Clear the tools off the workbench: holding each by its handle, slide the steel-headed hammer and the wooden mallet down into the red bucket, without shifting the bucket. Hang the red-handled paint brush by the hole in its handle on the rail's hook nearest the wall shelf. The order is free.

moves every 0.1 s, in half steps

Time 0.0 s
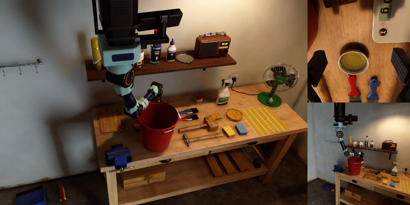C539 R519825615500600500473500596096e483761548

hold
R494496508504500501500
R484492518512500501500
R464482536525502504500
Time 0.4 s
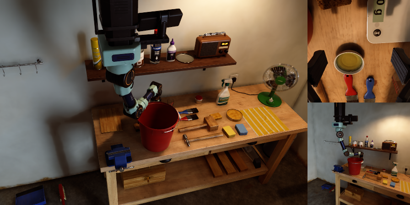C539 R517823618499600506473494596096e482762547

R445466554537504508500
R429450564544506512500
R422438561547506514500
R419426545546508519500
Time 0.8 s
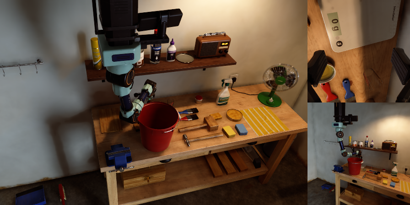C539 R502812630492592537480462590096e476765540

R419416528543510523500
R426412503535516527500
R436410475527522534500
R454414449517534544500
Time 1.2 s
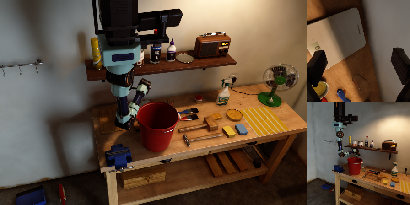C539 R487793628481578559503440580096e470767528

R474420426505546552500
R493432421494554556500
R510440426487560556500
R521448438480564555500
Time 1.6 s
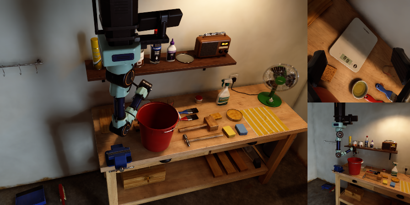C539 R486778612477573564557456570096e464767515

R531454451475566551500
R537460463471564546500
R542464469471564541500
R536474477477552530500
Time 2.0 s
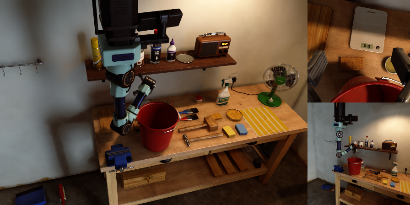C539 R494770604482578560592492539096e466767518

R524482486482536519500
R513490493490520510500
hold
hold
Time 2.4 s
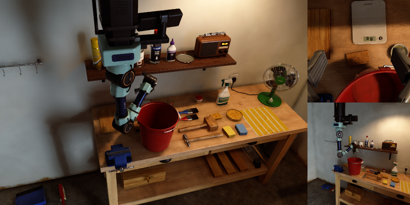C539 R496768603484581557596500527096e468767522

hold
hold
B502498503
B505494507
B509490512
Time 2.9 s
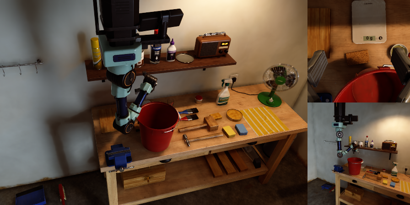C539 R497768602484581557596500528096e469767521

B512486517
B515483521
B519479526
B522475530
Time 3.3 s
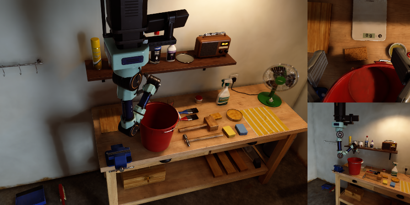C539 R500768598480581555594499535096e477767516

B525472535
B528469539
B531466542
B534463546
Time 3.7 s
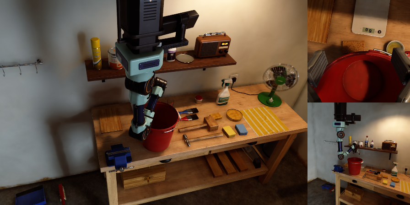C539 R507768592473581552589499546096e493767508

B537460551
B539459553
B543455557
B544453559
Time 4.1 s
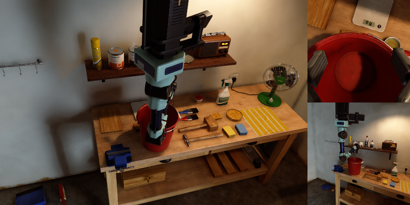C539 R517768585465581548580499560096e516767500

B546451562
B548450564
B549449566
B550447568
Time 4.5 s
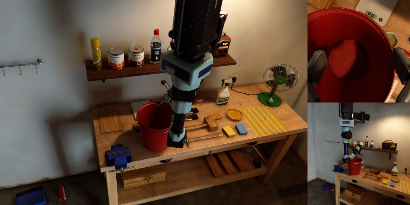C539 R530768579457581540567499574096e545767495

B550447567
B553445570
B554445571
B553445571
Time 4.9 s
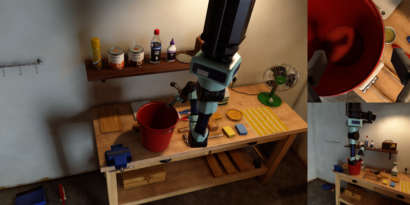C539 R545768575449581530550499586096e577767497

B553445571
B551447568
B552446569
B551447568
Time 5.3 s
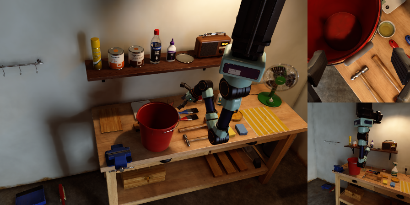C539 R560768575444581519532499595096e608767505

B550448566
B547450564
B546452562
B544454559
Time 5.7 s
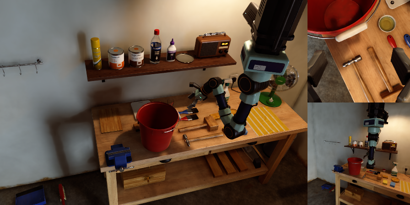C539 R574768578442581508513499599096e635767518

B542456556
B539458554
B537460550
B535462547
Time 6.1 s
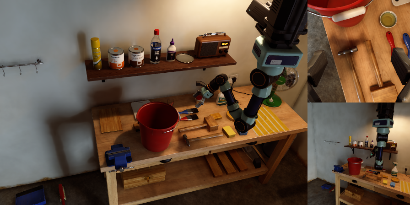C539 R585768582441581499497499600096e655767533

B532465544
B529468540
B526471537
B523475531
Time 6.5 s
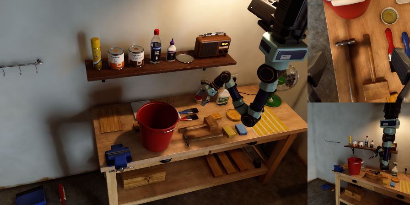C539 R593768586442581492485499599096e669767546

B520478528
B517481523
B513485518
B509489513
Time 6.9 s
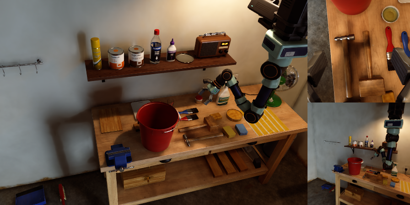C539 R597768589442581488479499598096e676767555

B506493509
hold
hold
hold
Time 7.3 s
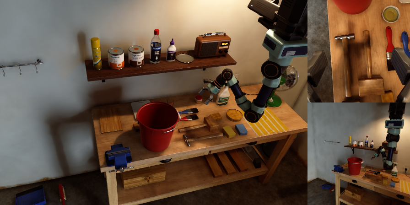C539 R597768589442581487478500597096e677767557

hold
R496516502498500499462
R489536504497500498500
R479566507497498495500
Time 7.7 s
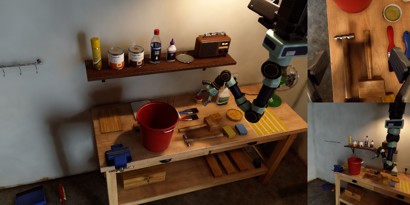C539 R596772589443581486478501597091e678767556

R473594509495498493500
R471610511497498495500
R471616511498498496500
R470620512501500496500
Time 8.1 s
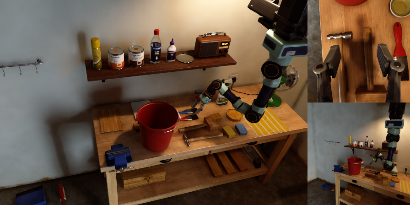C539 R590794591447583482476505597058e678767556

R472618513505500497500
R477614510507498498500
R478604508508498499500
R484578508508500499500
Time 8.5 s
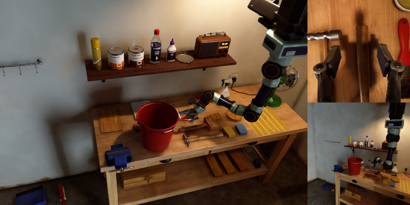C539 R584821594450585485474502597058e675767558

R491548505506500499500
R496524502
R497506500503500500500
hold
